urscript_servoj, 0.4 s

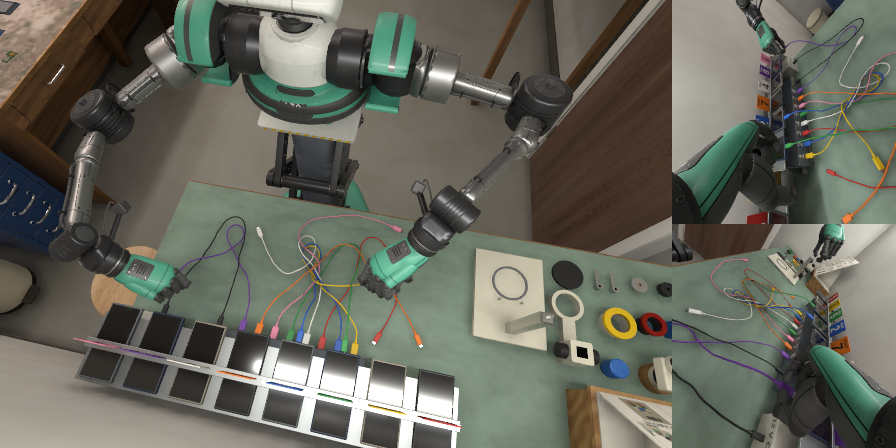R joints 71 47 -60 80 102 -75 -65, 555 -187 145, 10 0 -99, 3 100 0, 2, tips 18 34 106, 18 57 108, 7 45 63, -10 42 56, -22 42 51. L joints 93 84 -81 118 97 -54 -40, 483 281 230, 33 15 -93, -42 91 0, 14, tips 17 -26 106, 17 -68 108, 6 -44 75, -10 -40 66, -21 -39 60. Torso joints 262. Base. Camera 672 218 909, -41 -9 -91, -20 98 0
servoj([1.2439, 0.8213, -1.0445, 1.3990, 1.7766, -1.3167, -1.1259]) # right
rq_move(249) # right
set_thumb([0.018, 0.034, 0.106]) # right
set_index([0.018, 0.057, 0.108]) # right
set_middle([0.007, 0.045, 0.063]) # right
set_ring([-0.010, 0.042, 0.056]) # right
set_little([-0.022, 0.042, 0.051]) # right
servoj([1.6246, 1.4705, -1.4107, 2.0593, 1.6936, -0.9379, -0.6914]) # left
rq_move(217) # left
set_thumb([0.017, -0.026, 0.106]) # left
set_index([0.017, -0.068, 0.108]) # left
set_middle([0.006, -0.044, 0.075]) # left
set_ring([-0.010, -0.040, 0.066]) # left
set_little([-0.021, -0.039, 0.060]) # left
set_torso([0.262])
set_base([0.000, 0.000, 0.0000])

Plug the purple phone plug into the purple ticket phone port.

servoj([1.2390, 0.7148, -1.0589, 1.2319, 1.7565, -1.3185, -1.2372]) # right
rq_move(255) # right
set_thumb([0.019, 0.044, 0.101]) # right
set_index([0.021, 0.046, 0.101]) # right
set_little([-0.021, 0.042, 0.051]) # right
servoj([1.6247, 1.4713, -1.4106, 2.0599, 1.6945, -0.9376, -0.6919]) # left
rq_move(215) # left
set_index([0.018, -0.068, 0.107]) # left
set_middle([0.006, -0.044, 0.074]) # left
set_little([-0.022, -0.039, 0.059]) # left
set_base([0.000, 0.000, 0.0001])
